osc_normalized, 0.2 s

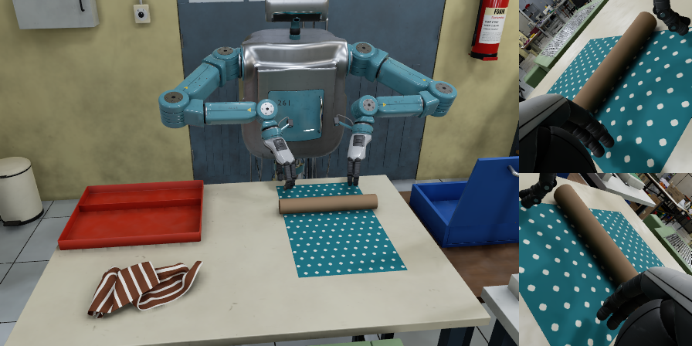R 430 -77 33, 0 0 -100, 95 32 0, 44, tips 15 17 125, 21 77 125, 4 77 125. L 428 140 33, 0 0 -100, -95 31 0, 44, tips 15 -17 124, 21 -76 126, 4 -76 125. Base. Camera 1624 -237 685, -89 6 -46, 8 100 -2

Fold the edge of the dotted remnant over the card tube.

[-0.001, 0.002, -0.071, 0.000, 0.000, 0.000, 0.08, 0.000, 0.000, 0.000, 0.000, 0.000, 0.000, 0.000, 0.000, 0.000, 0.002, 0.000, -0.072, 0.000, 0.000, 0.000, 0.09, 0.000, 0.000, 0.000, 0.000, 0.000, 0.000, 0.000, 0.000, 0.000, 0.000, 0.000, 0.000]
